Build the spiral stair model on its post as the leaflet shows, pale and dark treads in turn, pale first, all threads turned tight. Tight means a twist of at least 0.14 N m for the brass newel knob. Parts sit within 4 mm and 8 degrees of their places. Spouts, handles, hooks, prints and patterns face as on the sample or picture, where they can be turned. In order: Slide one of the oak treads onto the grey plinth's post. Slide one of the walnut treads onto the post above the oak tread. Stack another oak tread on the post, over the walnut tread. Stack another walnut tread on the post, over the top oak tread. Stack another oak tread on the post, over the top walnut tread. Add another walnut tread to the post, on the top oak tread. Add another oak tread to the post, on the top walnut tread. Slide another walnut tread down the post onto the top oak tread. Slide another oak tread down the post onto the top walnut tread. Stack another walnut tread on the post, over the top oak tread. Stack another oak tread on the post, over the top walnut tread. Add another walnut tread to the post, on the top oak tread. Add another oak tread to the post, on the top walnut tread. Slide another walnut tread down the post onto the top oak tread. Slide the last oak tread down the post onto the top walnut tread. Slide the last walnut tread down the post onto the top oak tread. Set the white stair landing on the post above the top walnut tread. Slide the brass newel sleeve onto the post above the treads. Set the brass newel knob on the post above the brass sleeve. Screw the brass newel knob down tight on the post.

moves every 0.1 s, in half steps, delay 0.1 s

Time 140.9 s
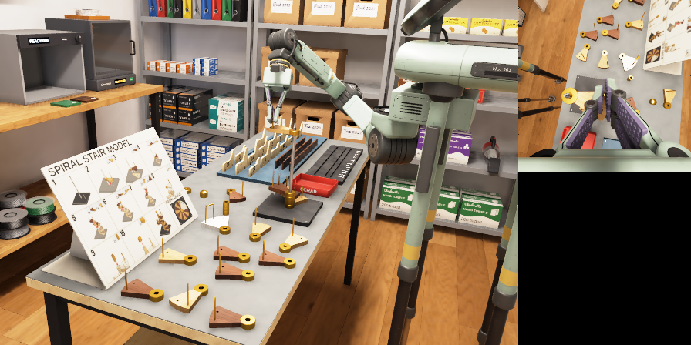C519 R512577582490587451402502522003e582574652

R502582502
R502582502
R500578500
R500568500
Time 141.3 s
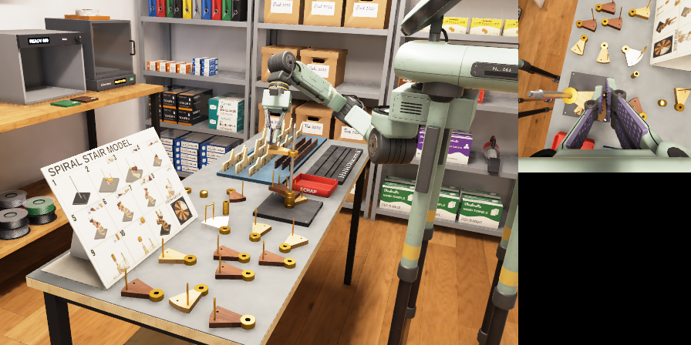C519 R512594582490587451402502522003e586586654

R500554500
R500536500
R500524500
R500510502
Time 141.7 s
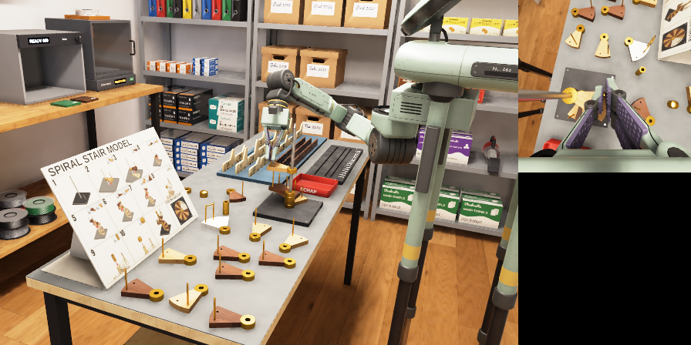C519 R512605582490587451402502522003e587591654

hold
hold
hold
R502504498
R502508498
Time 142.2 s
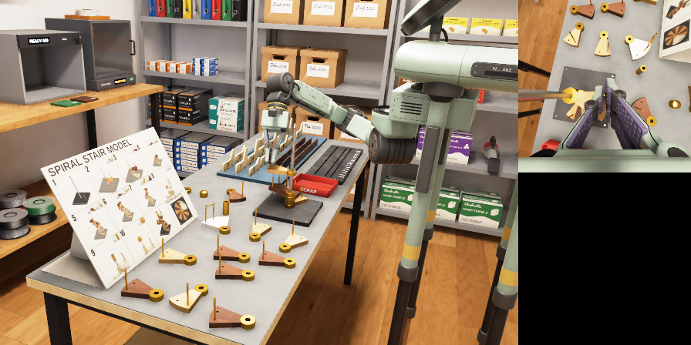C519 R512606582490587451402502522003e588592654

R500510500
R500512500
R500520500
R500528500
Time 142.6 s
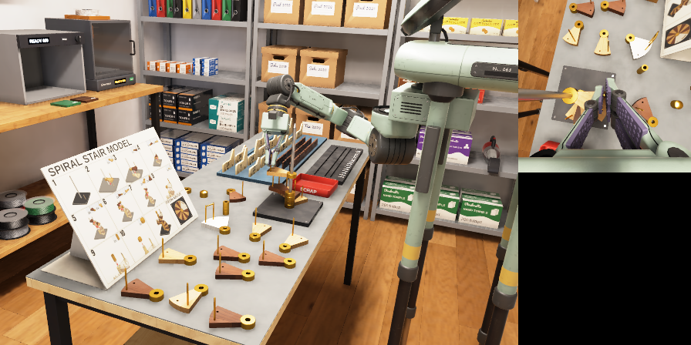C519 R512609582490587451402502522003e588594654

R500534500e510512500
R500538500
R502536500
R502530500
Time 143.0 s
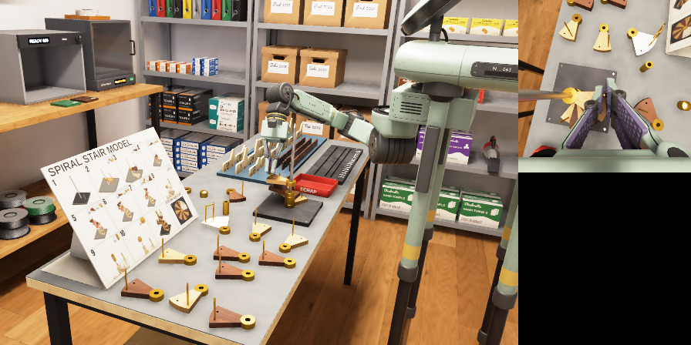C519 R512616582490587451402502522003e591598654

R502520498502498500500
R500512498502498500510
R500506498500498500506
R502502500
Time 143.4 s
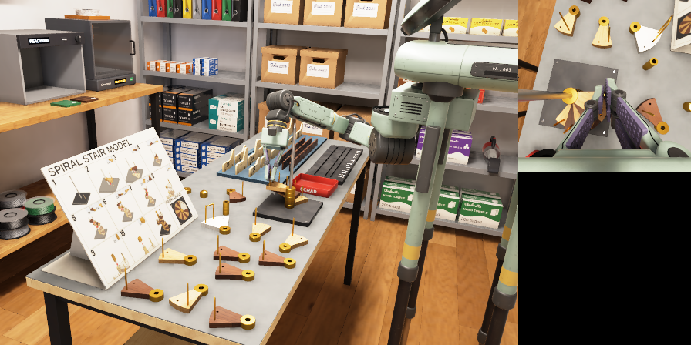C519 R512620581490587452402501521007e591599654

hold
hold
hold
R501490506
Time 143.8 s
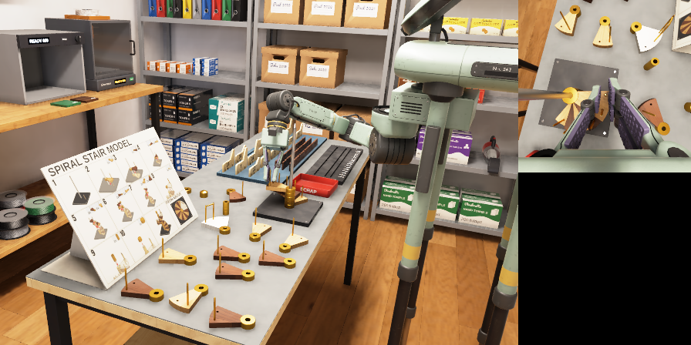C519 R512620581490587451402501521012e591599654

R502476513
R504462521
R502456521500500500506
R495456503500498498500
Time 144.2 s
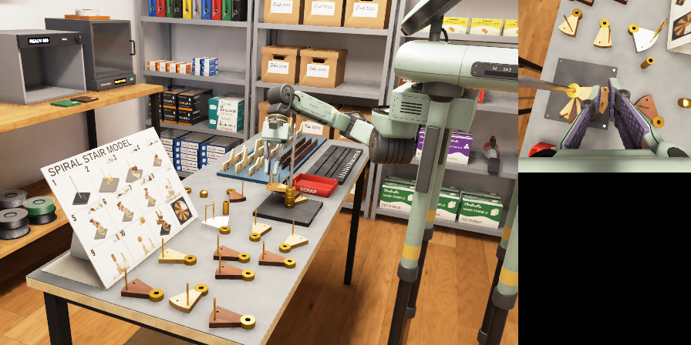C519 R513613585490587452402501521012e592596654

R486460479500494500500
R475464450500490500500
R468468426500488500500
R462480413500488500500
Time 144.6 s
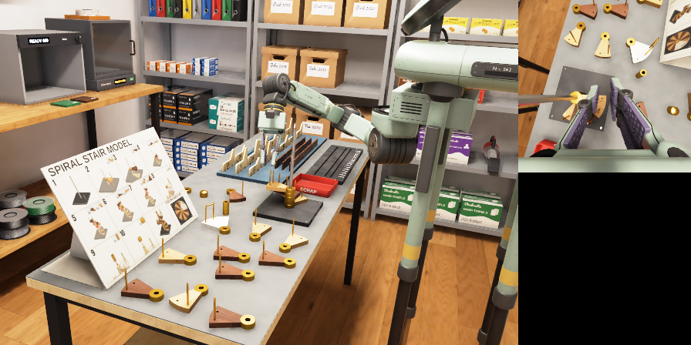C519 R508605576494587451401501514018e579588653

R462492407498488500500
R461506409498490502500
R460518406500492502500
R462528407500494502500
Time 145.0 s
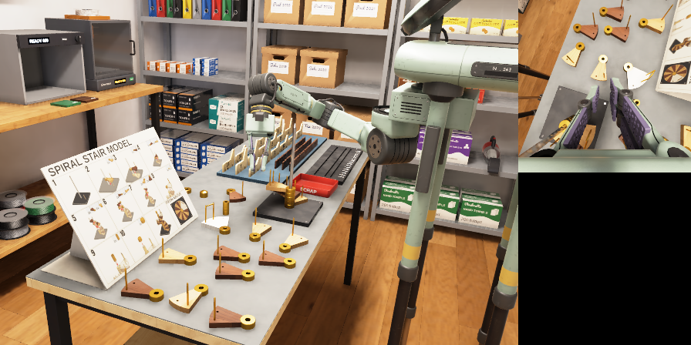C519 R499606556498587451400501506018e560584646

R463534409498496502500
R462536413498498502500
R460536413500498502500
R460536413
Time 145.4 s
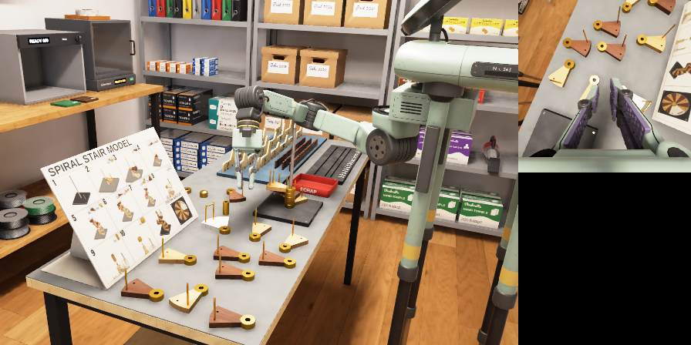C519 R491613536499587450400501503018e544584636

R460536413
R460534415498504502500
R461530419
R467524430
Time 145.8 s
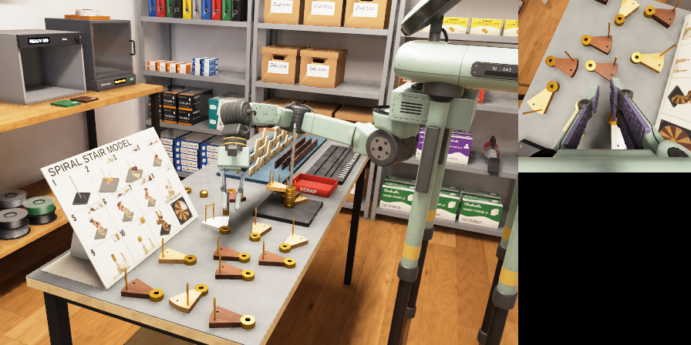C519 R483620517499587450400501504018e530584623

R474518446500502502500
R482512466
R488510479
hold
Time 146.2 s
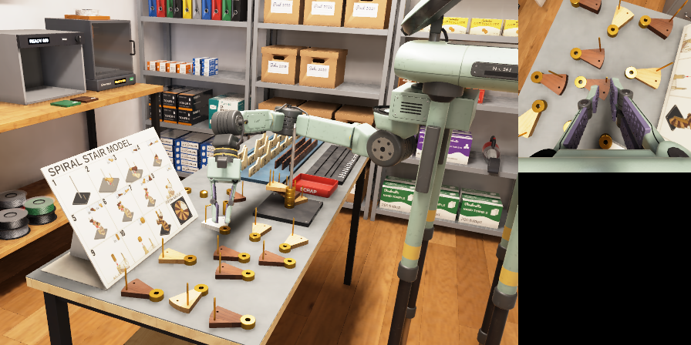C519 R478623508498587450400501505018e524584616

hold
hold
R500500500
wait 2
R499510494
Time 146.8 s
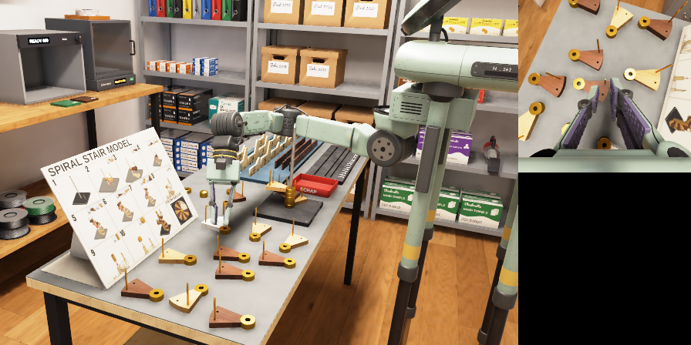C519 R478623508498586450400500505018e524585616

R499522485
R498538477
R497548473
R499544475
